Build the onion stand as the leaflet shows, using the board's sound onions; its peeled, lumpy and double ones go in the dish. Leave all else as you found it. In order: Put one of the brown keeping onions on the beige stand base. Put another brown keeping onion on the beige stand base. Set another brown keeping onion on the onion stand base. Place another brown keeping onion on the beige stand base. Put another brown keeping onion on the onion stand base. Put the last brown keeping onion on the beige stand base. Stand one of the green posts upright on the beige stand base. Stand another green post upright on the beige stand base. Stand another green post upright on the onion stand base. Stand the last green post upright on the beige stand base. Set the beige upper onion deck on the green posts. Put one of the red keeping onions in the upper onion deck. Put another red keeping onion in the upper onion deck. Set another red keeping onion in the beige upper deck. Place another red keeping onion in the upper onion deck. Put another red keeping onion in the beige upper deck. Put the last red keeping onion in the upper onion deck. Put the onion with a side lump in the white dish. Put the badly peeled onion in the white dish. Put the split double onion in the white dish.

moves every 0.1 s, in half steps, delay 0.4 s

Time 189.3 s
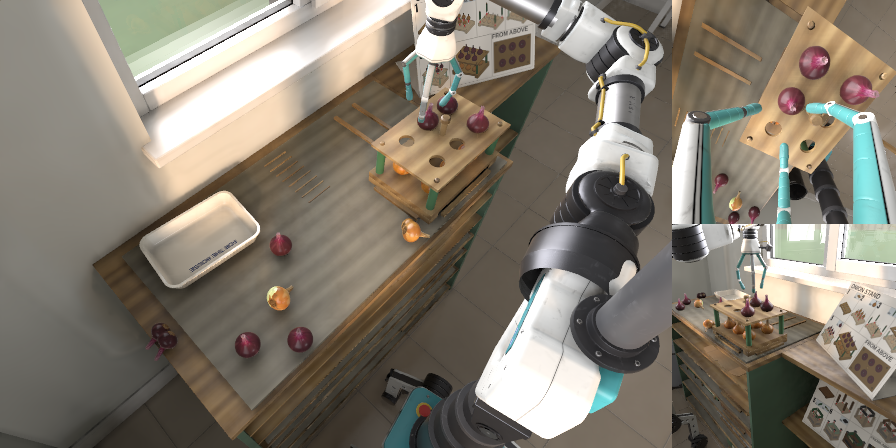C556 R549684462500600500571500430077t500455699i539523699m461523699e629635436

R394494415500466500500
R394496415500464500500
R394498415500462500500
R394498415498460500500
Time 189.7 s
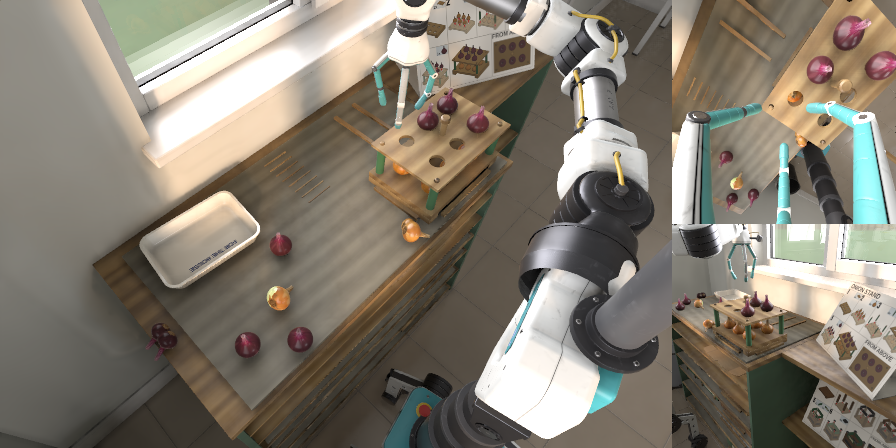C556 R531679448500600500580500440077t500455699i539523699m461523699e612634440

R394498415498458500500
R394498417500458502500
R394498417500460502500
R396504417500460502500e409446482
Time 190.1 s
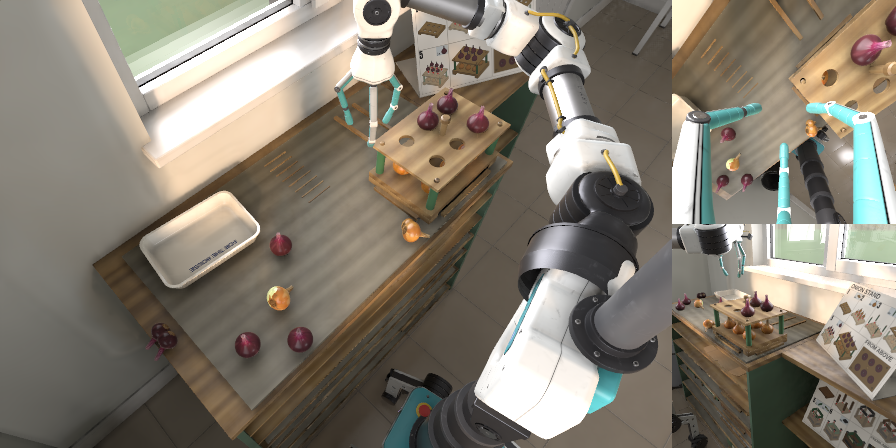C556 R512679434500600501591500459077t500455699i539523699m461523699e593634442

R396512417500462500500
R402526419500464502500
R406544421500466502500
R413568432500468502500
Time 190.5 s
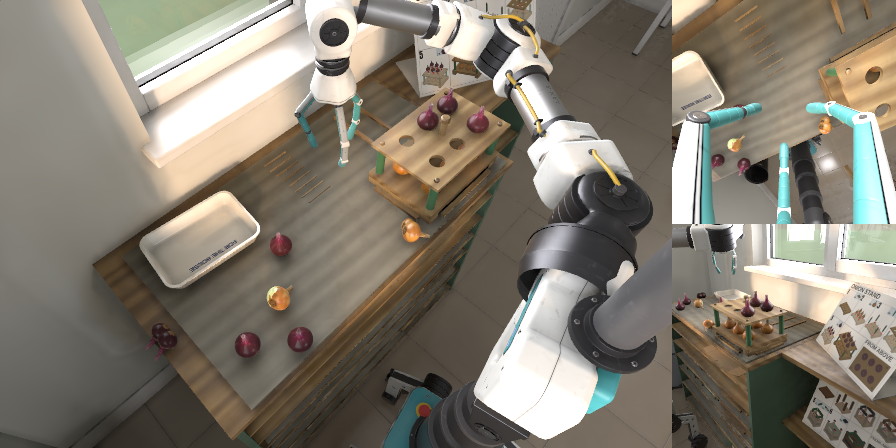C556 R494679420500600500598500483077t500455699i539523699m461523699e573632440

R425584440500470502500
R442604451500474502500
R456612462500478502500
R471614475500484502500
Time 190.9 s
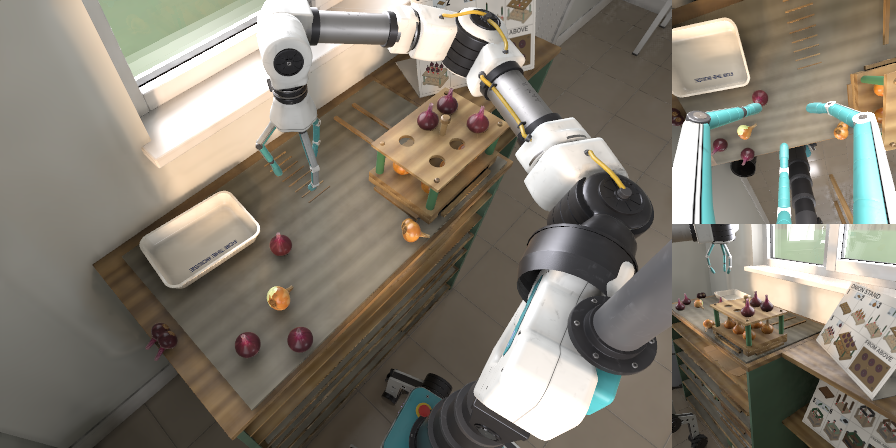C556 R476685406501600500600499505077t500455699i539523699m461523699e556629434

R483604483500490502500
R492582490
R498556494
R500530498
